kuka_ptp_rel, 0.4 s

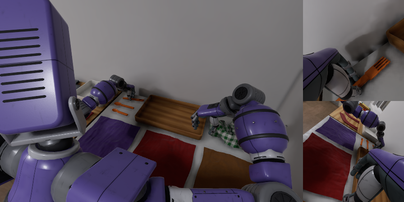R joints 97 69 -46 94 114 -90 -54, 475 -308 973, 0 0 -100, 17 99 0, 45, tips 15 17 124, 21 76 126, 4 77 125, -12 77 122. L joints 93 15 -31 43 27 -58 11, 758 215 796, 3 0 -100, -100 0 -3, 11, tips 15 -30 125, 22 -57 126, 5 -55 126, -13 -50 121. Torso joints 344. Base. Camera -10 -309 1468, 71 34 -61, 41 -91 -3

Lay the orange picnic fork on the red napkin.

L: PTP_REL {A1 -0.15, A2 0.79, A3 0.19, A4 2.92, A5 -0.05, A6 -2.37, A7 0.71}
L: GRIP(0.0)
